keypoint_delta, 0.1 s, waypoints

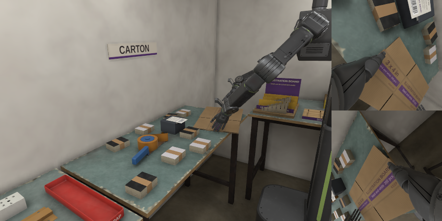R 452 426 1571, -54 16 -83, -23 92 33, 29, tips 47 87 63, 22 121 81, 4 136 75, -14 129 72, -33 101 74. L 313 440 1239, 17 17 97, 40 -91 9, 28, tips 46 -87 62, 22 -121 81, 6 -134 79, -13 -127 75, -33 -104 71. Base. Camera 531, -1 30 95, 100 4 0

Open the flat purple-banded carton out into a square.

R490498486501499502505473489t501500500i500500501m498490513r498489513l500502497 L498499508494511498505485501t500500500i500500500m496504505r495506507l500500500 B500499500
